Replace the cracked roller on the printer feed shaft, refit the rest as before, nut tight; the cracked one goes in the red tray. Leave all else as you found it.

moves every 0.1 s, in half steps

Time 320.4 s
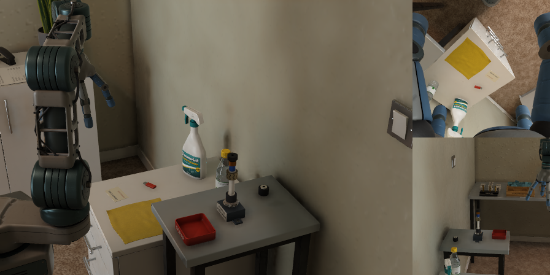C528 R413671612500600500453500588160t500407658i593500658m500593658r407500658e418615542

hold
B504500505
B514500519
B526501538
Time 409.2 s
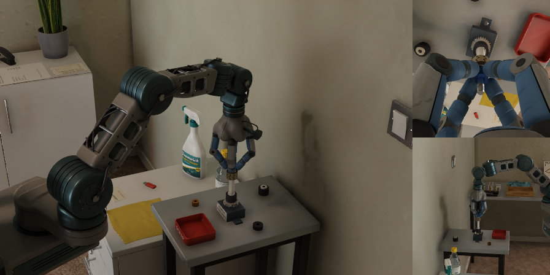C528 R518713610500600500401500511013t500484656i516500656m500516656r484500656e465636562

Rt500506498i491500497m500491497r510500496
Ri491500496
hold
Rr510500495
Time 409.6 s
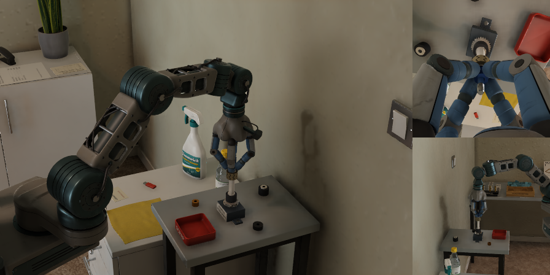C528 R518713610500600500401500511012t500484657i516500657m500515657r484500657e465636562

R500490500
R498474499
R498456499
R500440500e494494494
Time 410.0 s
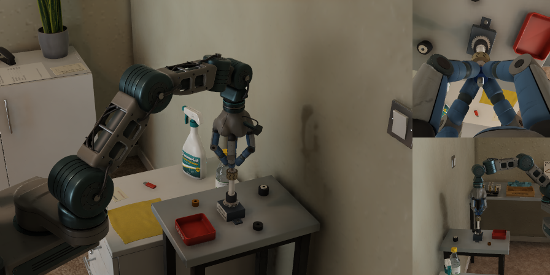C528 R518708610500600500401500511012t500484657i516500657m500515657r484500657e465634562

R500436496e496492495
R500444488
R504460470t500508496i489500494m500489494r512500494
R506472443t500507497i490500495m500491495r510500495
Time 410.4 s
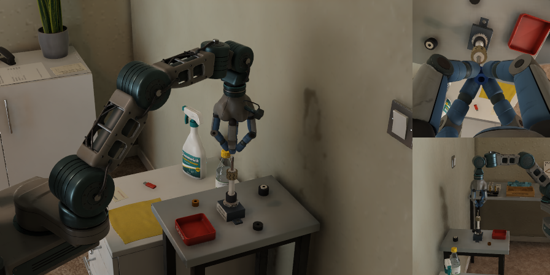C528 R518696607500600500401500511012t500484657i516500656m500515657r485500657e464631560

R507490421t500506497i491500495
R510510413i491500496
R509536422
R508560435
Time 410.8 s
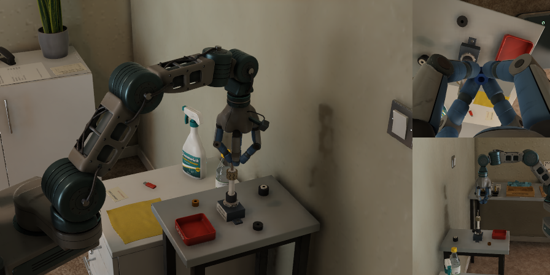C528 R520698590500600500401500511012t500484657i516500657m500515656r485500657e460629549

R505582452
R503598467e504528486
R501608482t500507496i488500494m500489494r512500493
R500612493t500508496i487500493m500488493r514500493
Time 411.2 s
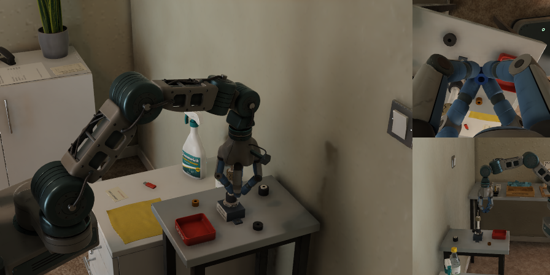C528 R521715582500600500401500511012t500484657i516500657m500515656r485500657e462634546

R500610500t500509496i486500493m500487493
R500608500r514500493
R500596500
R500582500e517538507
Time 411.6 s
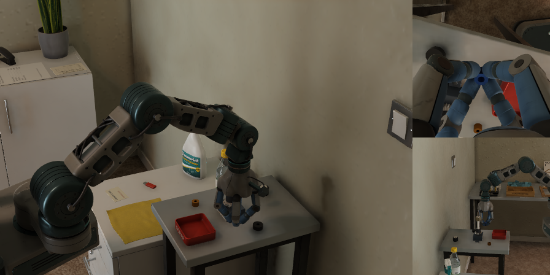C528 R521741582499600499401500511011t500485657i515500656m500515656r485500657e467641550

R500562500
R500542500
R500522500
R500508500t500505497i491500495m500492496r509500495
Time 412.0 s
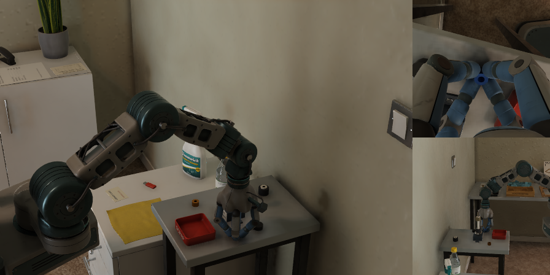C528 R521751582500600500401500511011t500485657i515500656m500515656r485500657e469647551

hold
R500502500
hold
Rt500503499i495500498m500496498r505500498
Rt500500501i500500501m500501500r500500501
R500500500t500498500i502500500m500502500r498500500
Rt500496500i504500500m500504500r496500500
Rt500489499i511500499m500511500r488500499
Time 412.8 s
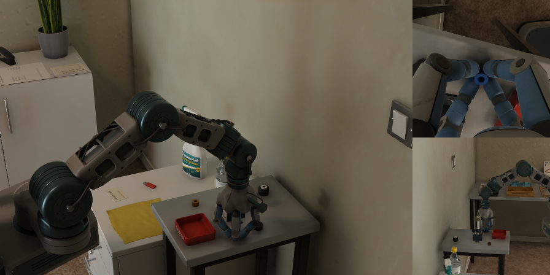C528 R521751582500600500401500511016t500482657i518500657m500518656r482500657e469647551

Rt500485500i515500500m500515501r485500500
Rt500488501m500512501
Rt500494501i507500501
hold
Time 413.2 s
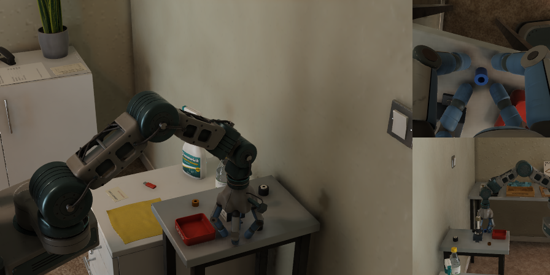C528 R521751582500600500401500511044t500468657i531500657m500531657r468500657e469647551

hold
R500490500
R500474500
R500452500
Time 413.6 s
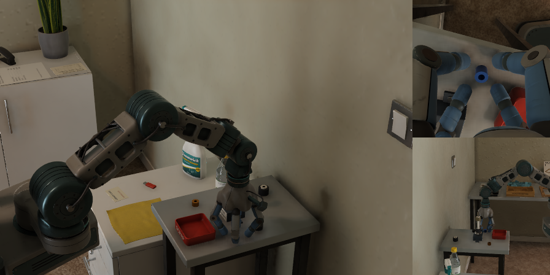C528 R521749582500600500401500511045t500468657i532500657m500532657r468500657e468645550

R500428500500502500500
R500406500500506500500e477466484
R500396500500508500500
R499390502500506500500
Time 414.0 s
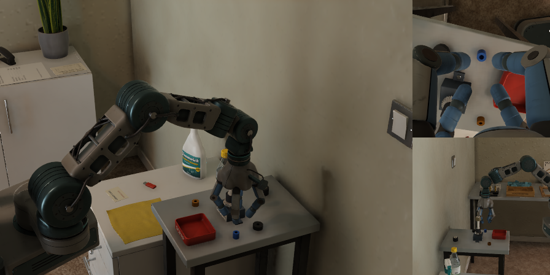C528 R521730582501600500401501514045t500468657i532500657m500532657r468500657e463638547

R499390506499506502500
R498392515499508502500
R498398527499508502500
R498412543499508502500
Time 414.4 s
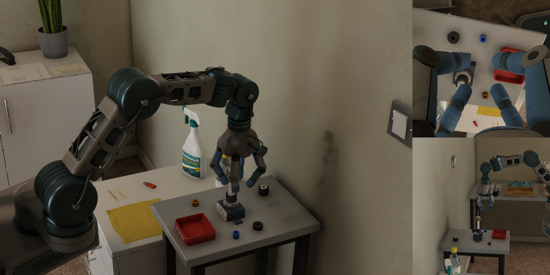C528 R521710584501600500402501519045t500468657i532500657m500532657r468500657e460630547

R495434560499506502500e506502529
R491458574500506500500e514508543
R491482585500508500500
R492502584500508500500
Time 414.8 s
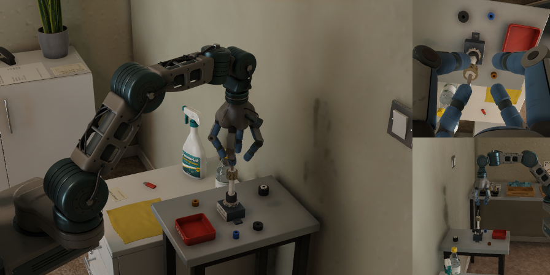C528 R519697600500600500403500525045t500468657i532500657m500532657r468500657e462630555

R493518568500506500500
R495534544500506500500
R498554522500508500500
R499566506502508501500
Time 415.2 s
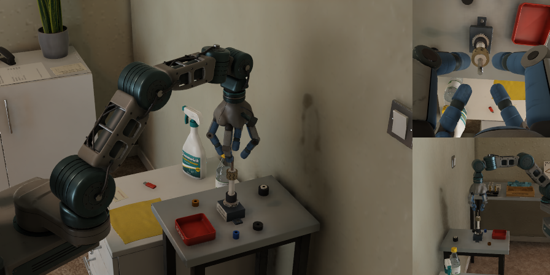C528 R518702610500600499404500529045t500468657i532500657m500532657r468500657e465633562

R498568499502508501500
R501560498500508500500
R500546500500506500500e505516503
R500526500501504498500e502514501
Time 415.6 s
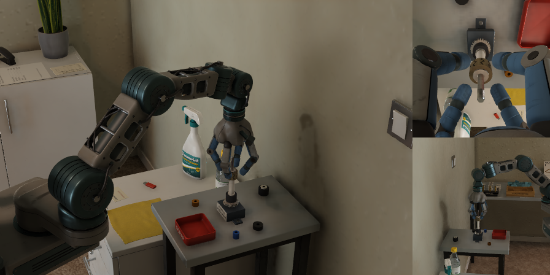C528 R518716610500600499406500535045t500468657i532500657m500532657r468500657e466637563

hold
hold
hold
hold
R500500500t500511500i489500500m500489500r511500500
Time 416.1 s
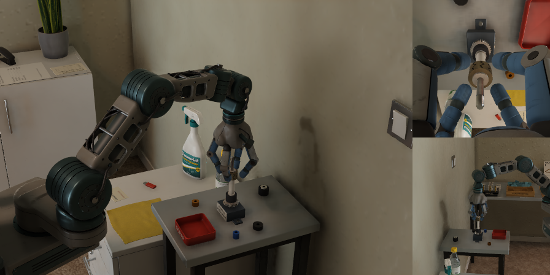C528 R518718610500600500407500536044t500468657i532500657m500532657r468500657e466637562

hold
Rt500505500i495500500m500495500r505500500
Rt500503498i494500498m500494498r505500498
Rt500506496i490500495m500489495r510500495
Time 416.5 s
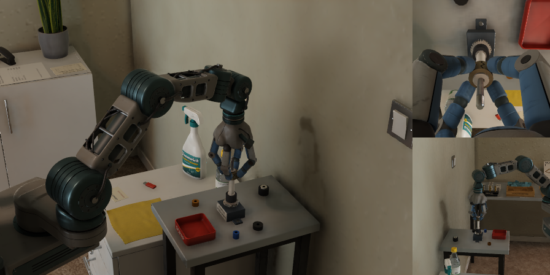C528 R518718610500600500407500536029t500476657i523500657m500524657r475500657e466637562

Rt500510495i485500493m500485493r515500493
Rt500507497i489500495m500488494r511500495
Rt500505499i492500497m500491496r509500497
Rt500505498
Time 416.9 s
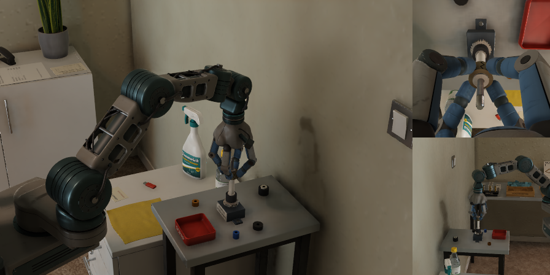C528 R518718610500600500407500536027t500477657i522500657m500523657r476500657e466637562

hold
R500490500r509500496
R500476500
R500458500
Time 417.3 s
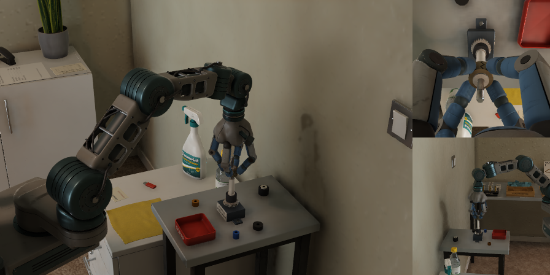C528 R518715610500600500407500536027t500477657i523500657m500523657r476500657e465637562

R499444502
R500436500
R500434500
R498438499
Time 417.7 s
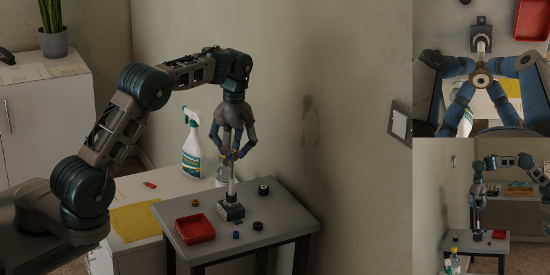C528 R518703610500600500407500536027t500477656i523500657m500523657r476500657e464633561

R494448494
R482458483
R466470468
R446482450
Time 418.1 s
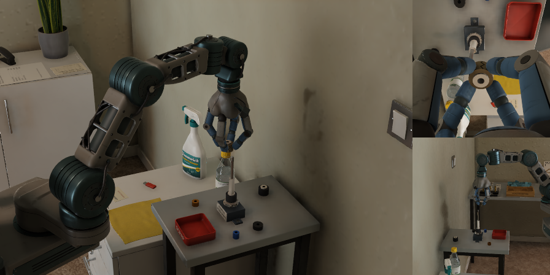C528 R513693605501600500407500536027t500477656i523500657m500523657r476500657e460628558

R433494437
R428508429i490499495m500489495r510499495e431476436
R429524432t500507497i489499494m500488494r512499494
R438544440t500508497i487499494m500486494r513499494
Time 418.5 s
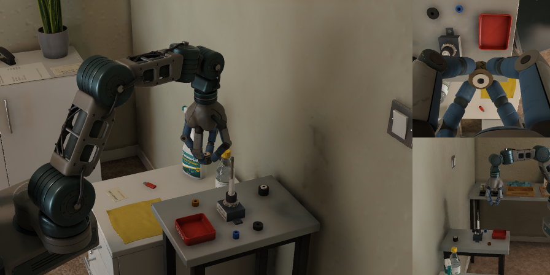C528 R498696591501600500407501536027t500477656i522500656m500523657r476500656e445623544

R451566453i488499494r513499494
R465584465i488499495m500487494r513499494
R476596479i488499495r513499494
R487602490e509522512
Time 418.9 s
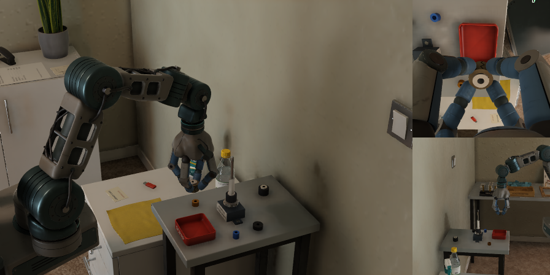C528 R491715584500600500407500536027t500477656i522500656m500523657r476500656e440622540

R496604495e518530520
R499596497
R500582500
R500566500
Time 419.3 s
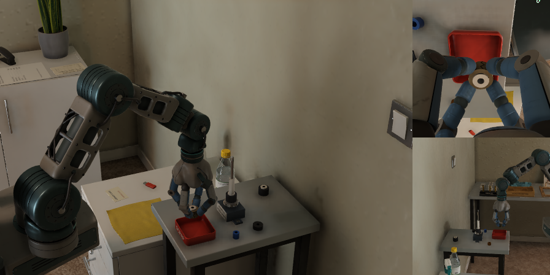C528 R490733584500600500407500536027t500477656i522500656m500523657r476500656e445628545

R500548500
R500530500
Rt500506498i490499496m500489495r511499496
R500502500t500504498i493499497m500491496r509499496
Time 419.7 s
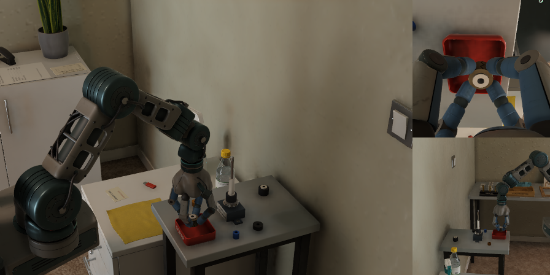C528 R490740584500600500407500536027t500477657i522500657m500523657r476500657e447630547

Ri493499497r509499496
Rt500505498i492499497r509499496
R502504504i492499497r509499496
R506510510i492499497r509499496
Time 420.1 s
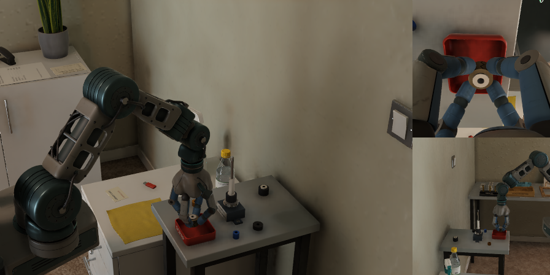C528 R491741584500600500407500536027t500477657i523500657m500523657r476500656e447631547

R508520514i492499496r509499496
R506532510i492499496r509498496
R502534504500502500500i492498496r509498496
R500526500i492498497r509498496
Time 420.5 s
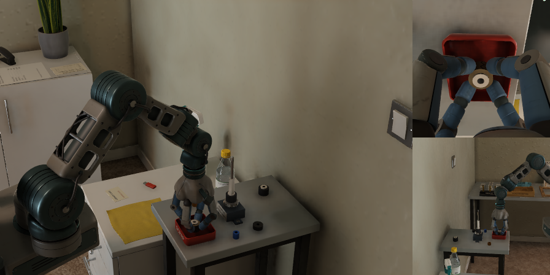C528 R492747586500600500407500537027t500477657i522500656m500523657r476500657e451634550

R500516500i492498497r509498496e501512503
Ri492498497r509498496
Ri492498497r509498496
Ri492498497r509498496
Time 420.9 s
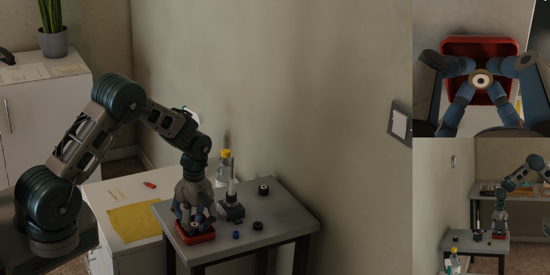C528 R492748586500600500407500537027t500477657i523500657m500523657r476500656e451635550

Ri492498497r509498496
Rt500503499i496499498m500495498r505499498
Rt500501500i500500499m500499500r501500500
Rt500498500i502500500m500502500r498500500
Rt500496500i504500500m500504500r496500500
Rt500493500i508500500m500507500r493500500
Rt500493500m500507500r493500500
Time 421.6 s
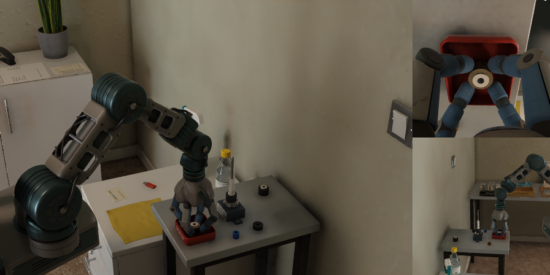C528 R492748586500600500407500537035t500473657i527500657m500527657r472500657e451635550

Rr496500500
Ri503500500
R500490500i501500501r500500501
R500474500t500500501
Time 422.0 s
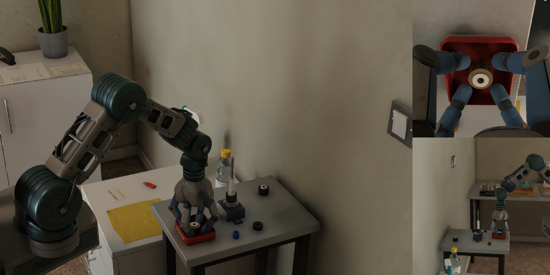C528 R492748586500600500407500537045t500468657i532500657m500532657r468500657e451635550

R504460500
R512456500
R531464495
R556480489
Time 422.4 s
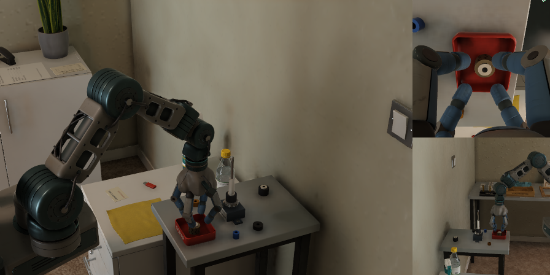C528 R495739586500600500407500537045t500468658i532500658m500532657r468500658e450632548

R580492487
R598500488e556532503
R608502494e567542509
R611500501e572546515
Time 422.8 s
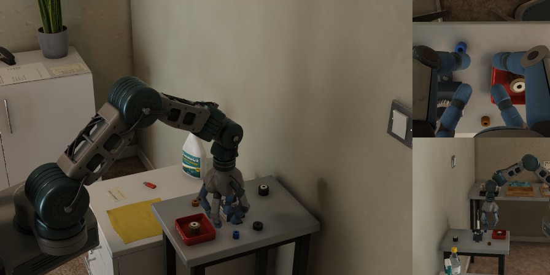C528 R514738583500600500407500537045t500468658i532500658m500532657r468500658e462638549

R609500520
R602500540
R591502563
R576500580
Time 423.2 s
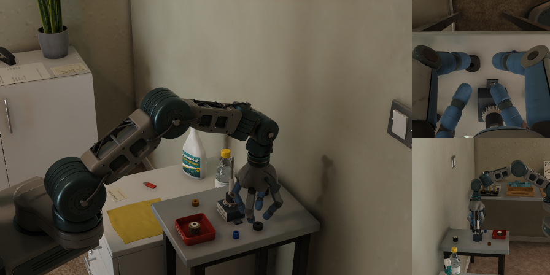C528 R536738591499600500407499537045t500468658i532500658m500532657r468500658e478648557

R556500594
R536500605
R518500611e523538579
R504500611
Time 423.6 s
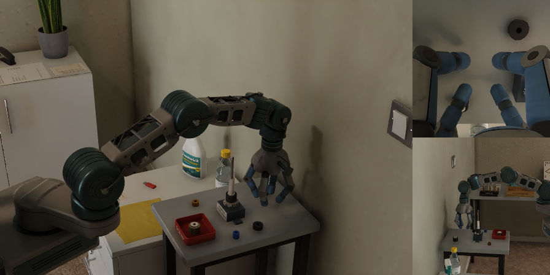C528 R545738612499600500407499537045t500468658i532500658m500532657r468500658e487656573

R493502603
R489506589
R489514566
R494522541
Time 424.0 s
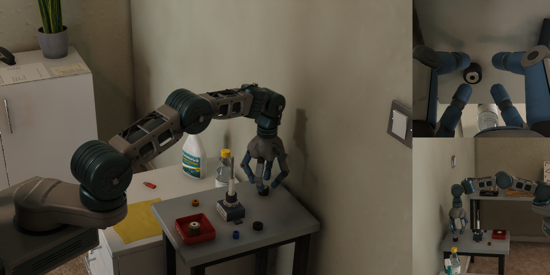C528 R543739630500600500407500537045t500468658i532500658m500532657r468500658e488661587

R498520520
R499510506
hold
hold
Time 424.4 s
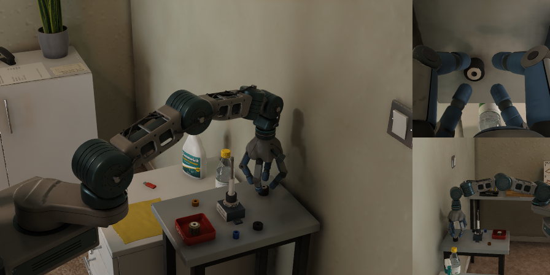C528 R543742634500600500407500537045t500468658i532500658m500532657r468500658e488662589

hold
R505506508
R507514516
R507524516
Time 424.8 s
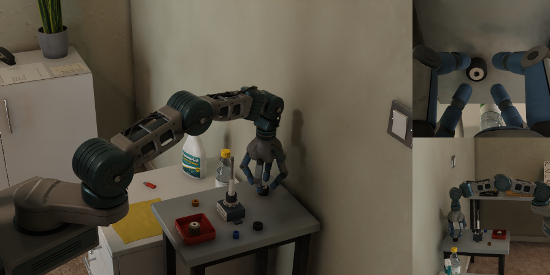C528 R543743635500600500407500537045t500468658i532500658m500532657r468500658e489664591

R504526509
R503526502
R502520501
hold
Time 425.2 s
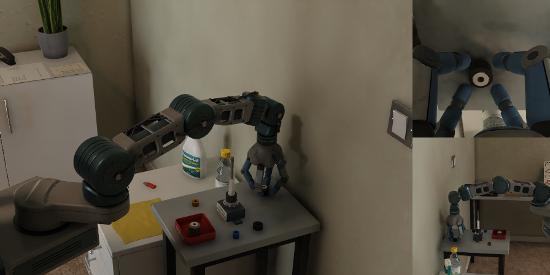C528 R544749636500600500407500537045t500468658i532500658m500532657r468500658e490667592

R498502499
hold
hold
Rt500507500i494500500m500495501r507500500
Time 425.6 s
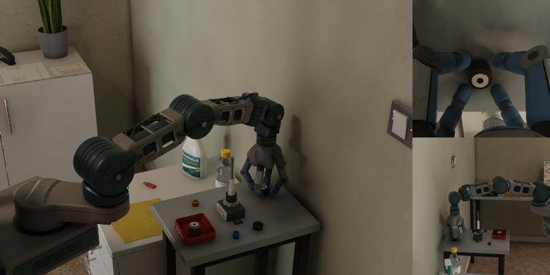C528 R544750636500600500407500537045t500468658i532500658m500532657r468500658e490667592

Rt500511500i489500500m500489501r511500500
Rt500504499i497500499m500497500r503500499
Rt500505498i492500497m500493497r508500497
Rt500508496i487500494m500488494r513500494
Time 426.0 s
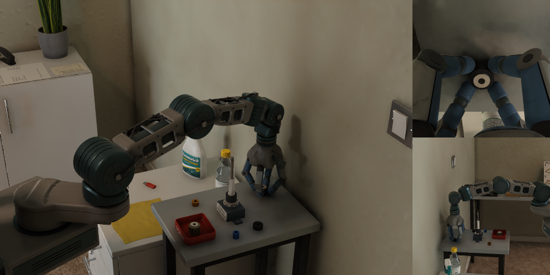C528 R544750636500600500407500537030t500476657i524500656m500525657r476500657e490667592

Rt500512496i483500493m500484493r517500493
hold
Ri485500494
Rt500509496
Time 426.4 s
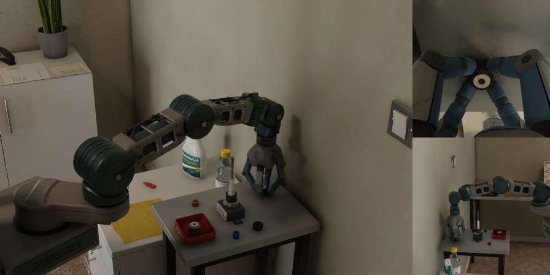C528 R544750636500600500407500537026t500478657i523500656m500524656r478500656e490667592

hold
R500498500
R500484500e499500497
R500466500
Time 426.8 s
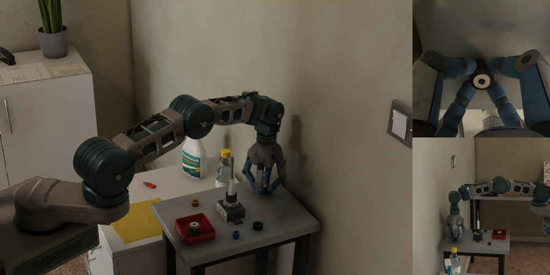C528 R544748636500600500407500537026t500478657i523500657m500524656r478500656e489667592

R500442500500498500500
R499422502500496500500
R499406502500494500500
R500398500500492500500
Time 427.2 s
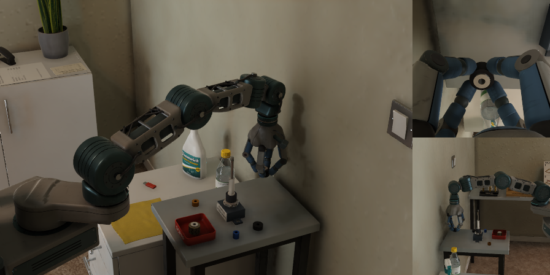C528 R544730637500600500406500534026t500478657i523500657m500524656r478500656e488660591

R499394497500490500500
R498394496499490502500
R490396489499492502500e485440505
R481402482499492502500e473424495
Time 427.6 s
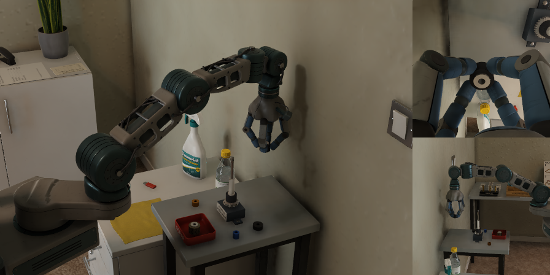C528 R543708635500600500404500527026t500478657i523500657m500524656r478500656e486649591

R466414468500492500500e464426474
R455428455500492500500
R442450440499492502500
R433468432499492502500
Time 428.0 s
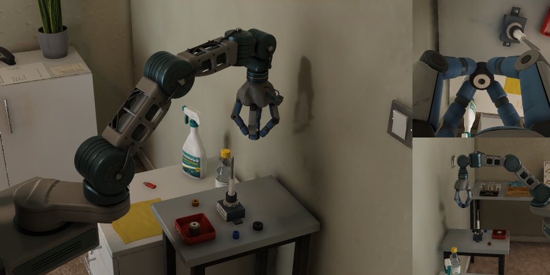C528 R534695626500600500402500522026t500478657i523500657m500524656r478500656e477634582

R431488431499492502500
R435502436500492500500
R447516448499492502500
R461522460499492502500
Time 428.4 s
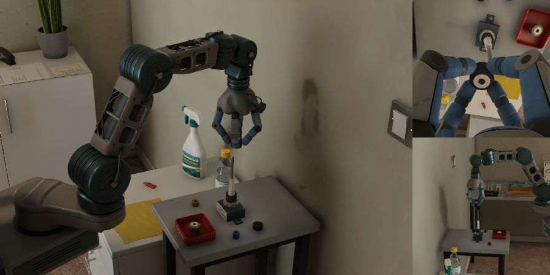C528 R520695612500600500401500515026t500478657i523500657m500524656r478500656e465624567

R478526478499492502500
R491526492499492502500i485501493r515501494
R498518499
R500506500500498500500
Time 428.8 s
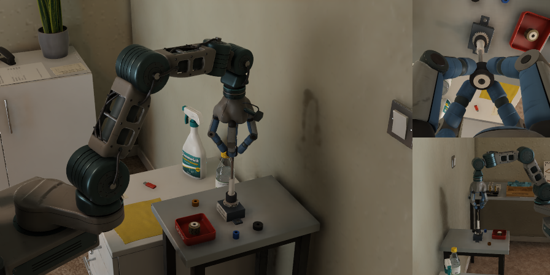C528 R518700610500600500401500511026t500478657i523500657m500524656r478500657e463623564

R500500500
Ri484501493r515501493
Ri484501493r515501493
R502502501i484501493r515501493
R504504500i484501493r515501493
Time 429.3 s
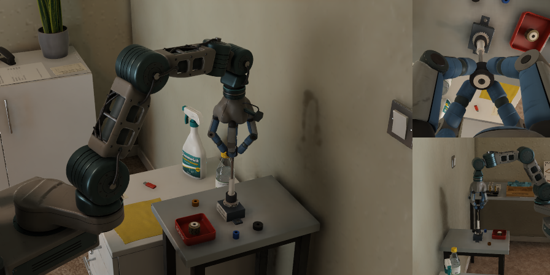C528 R518700610500600500401500511026t500478657i523500657m500524656r478500657e463623564

R504506500i485501493m500486495r515501493
R502508501i485501493r515501493
R498510499i484501493r515501493
R498512499i484502493r515502493
